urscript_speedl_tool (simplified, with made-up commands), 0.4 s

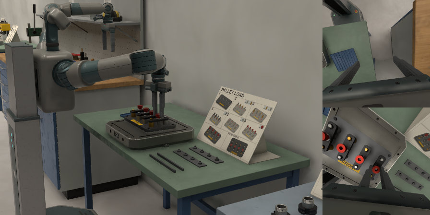R -16 552 2116, 0 100 0, 80 0 -60, 29. L -344 309 2864, 0 100 0, -47 0 88, 128. Base. Camera 703, 0 24 97, 100 0 0

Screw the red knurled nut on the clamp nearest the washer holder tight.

right: speedl(in_tool([0.000, 0.000, 0.000, 0.00, -0.01, 1.98]), a=5)
right: rq_move(255)
left: speedl(in_tool([0.000, 0.000, 0.000, 0.00, 0.00, 0.00]), a=5)
left: rq_move(0)
set_base([0.000, 0.000, 0.000])
